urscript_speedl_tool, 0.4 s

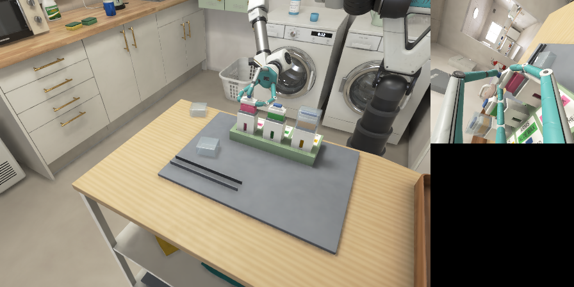R 96 427 734, -49 4 -87, 4 100 3, 39, tips 0 -17 196, 29 10 198, -28 10 199. Base. Camera 601, -2 64 77, 100 3 0

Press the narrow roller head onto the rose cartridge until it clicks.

speedl(in_tool([0.000, 0.015, 0.000, 0.09, 0.00, -0.01]), a=5)
rq_move(220)
set_thumb([0.000, 0.000, 0.000])
set_index([0.000, 0.000, 0.000])
set_middle([0.001, 0.002, -0.002])
set_base([0.000, 0.000, 0.000])
